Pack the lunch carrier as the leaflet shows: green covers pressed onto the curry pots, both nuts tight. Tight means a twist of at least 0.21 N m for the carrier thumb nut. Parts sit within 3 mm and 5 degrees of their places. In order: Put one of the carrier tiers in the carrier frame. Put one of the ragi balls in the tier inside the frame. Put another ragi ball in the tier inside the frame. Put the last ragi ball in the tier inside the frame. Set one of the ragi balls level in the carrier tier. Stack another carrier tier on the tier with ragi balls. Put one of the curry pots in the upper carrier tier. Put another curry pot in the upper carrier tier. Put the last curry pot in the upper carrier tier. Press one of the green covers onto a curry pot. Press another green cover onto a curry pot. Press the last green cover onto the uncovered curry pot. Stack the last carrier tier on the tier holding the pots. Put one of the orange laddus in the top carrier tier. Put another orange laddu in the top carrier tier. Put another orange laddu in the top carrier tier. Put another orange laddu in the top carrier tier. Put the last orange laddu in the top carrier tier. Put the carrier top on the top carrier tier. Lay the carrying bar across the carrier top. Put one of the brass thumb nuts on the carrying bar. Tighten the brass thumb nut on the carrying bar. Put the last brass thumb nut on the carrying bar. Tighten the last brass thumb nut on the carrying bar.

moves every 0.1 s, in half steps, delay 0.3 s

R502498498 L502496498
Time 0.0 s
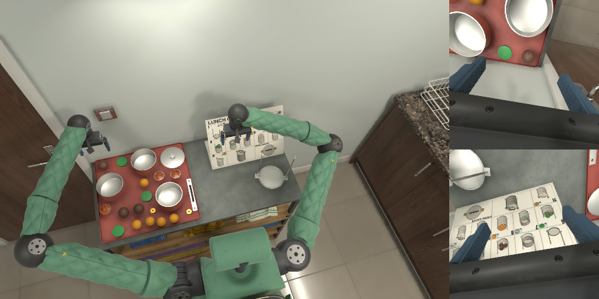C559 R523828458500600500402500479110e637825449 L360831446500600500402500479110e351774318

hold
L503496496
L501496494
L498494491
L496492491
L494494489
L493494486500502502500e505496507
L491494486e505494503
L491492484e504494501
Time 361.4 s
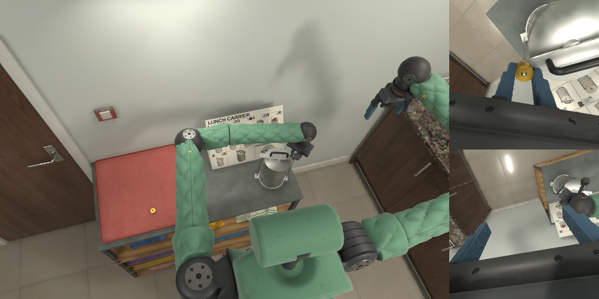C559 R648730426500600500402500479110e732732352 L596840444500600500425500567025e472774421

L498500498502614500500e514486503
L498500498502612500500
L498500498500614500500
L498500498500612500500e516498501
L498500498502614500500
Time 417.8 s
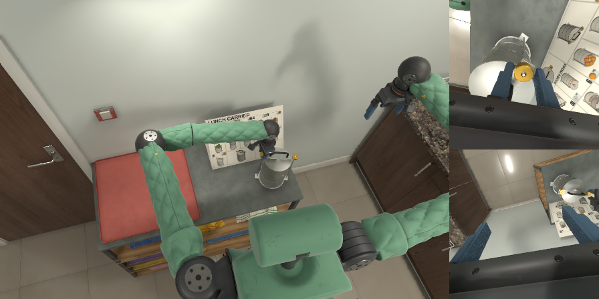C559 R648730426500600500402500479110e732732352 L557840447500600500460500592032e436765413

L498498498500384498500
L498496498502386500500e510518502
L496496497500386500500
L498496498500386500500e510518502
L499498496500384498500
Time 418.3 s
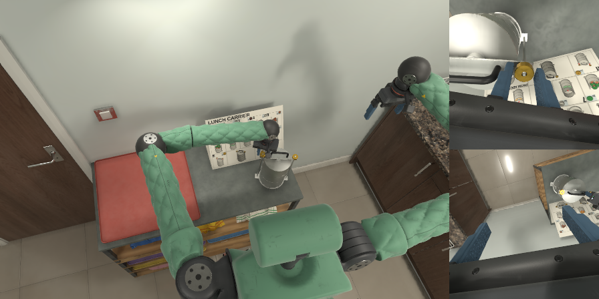C559 R648730426500600500402500479110e732732352 L557841447500600500401500514032e436769413

L498496498502386500500
L496498497500386500500e508524500
L498498498500396500500
L498496498500434498500
hold
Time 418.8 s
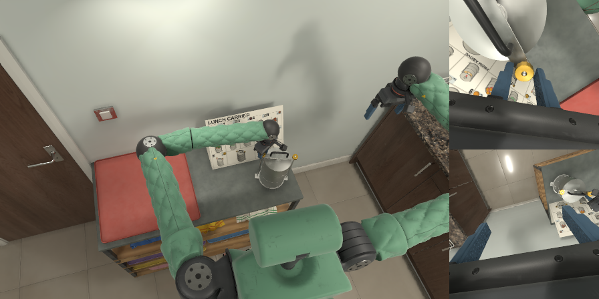C559 R648730426500600500402500479110e732732352 L557840447500600500429500430032e436774412

L498496498500496500500
L499498496
hold
hold
L498496498502500500493
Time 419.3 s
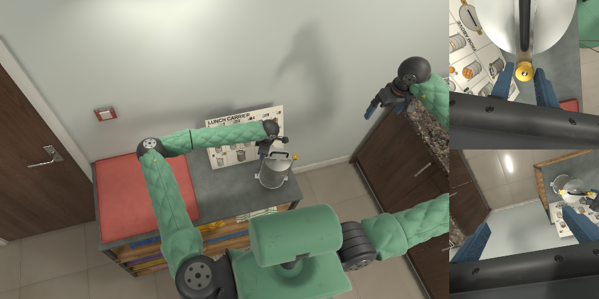C559 R648730426500600500402500479110e732732352 L557840447500600500471500404032e435776412

hold
hold
hold
hold
L498498498500530500500
L498498498500574500500e509486506
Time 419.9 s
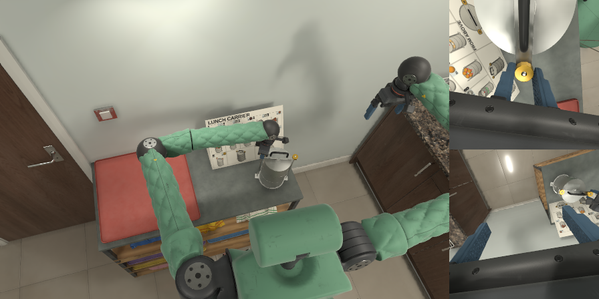C559 R648730426500600500402500479110e732732352 L557840447500600501471500404027e435776412

L498498498500604500500
L498498498500612500500
L498498498500614500500e511486506
L498498498500612500500
L498498498500616500500
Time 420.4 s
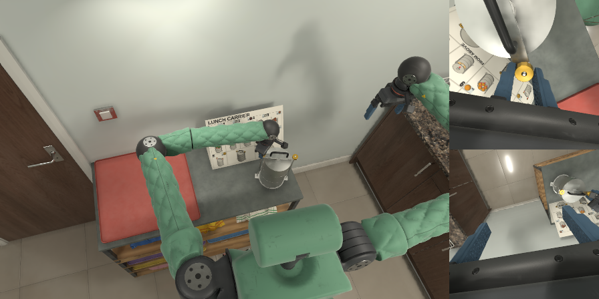C559 R648730426500600500402500479110e732732352 L557840447500600500441500419027e436774412

L498498498500614500500e513484507
L498498498500614500500
L498498498502616500500
L498496498502614500500e513488507
L498496498500616500500
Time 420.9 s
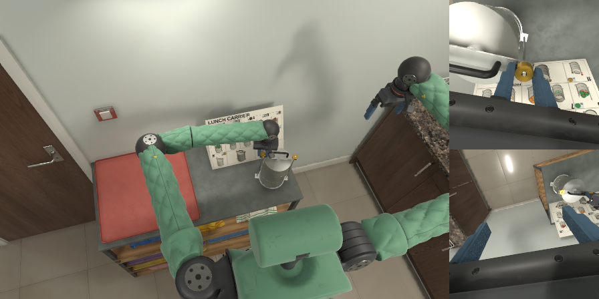C559 R648730426500600500402500479110e732732352 L557840447500600500400500507027e436769413

L498496498500614500500
L498496498502616500500e509490504
L498496498502616500500
L498496498502614500500
L498498498500614500500e511494504
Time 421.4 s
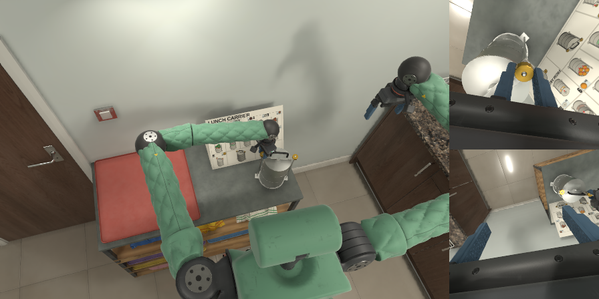C559 R648730426500600500402500479110e732732352 L557840447500600500463500593027e436766413

L498498498500616500500
L498498498502614500500
L498496498502614500500e513494507
L498496498502614500500
L498496498500616500500e509496504
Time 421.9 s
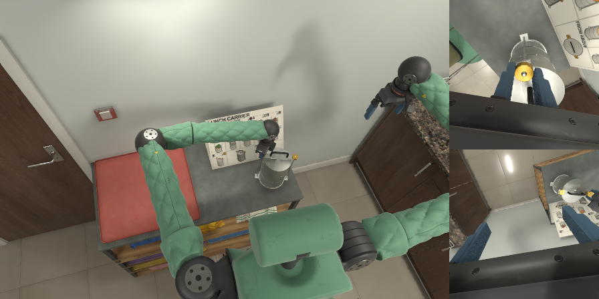C559 R648730426500600500402500479110e732732352 L557840447500600500560500580027e437762414

L498496498500614500500
L498496498502614500500e511494504
L498498498502616500500
L498498498500612500500e509496504
L496498497500584500500
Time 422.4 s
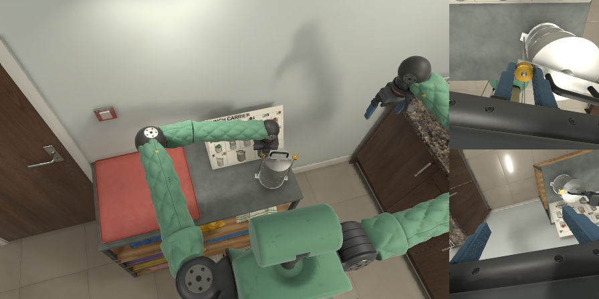C559 R648730426500600500402500479110e732732352 L557840447500600500600500491027e437760414

L496498497500544500500
hold
hold
L498498498500500500505
hold
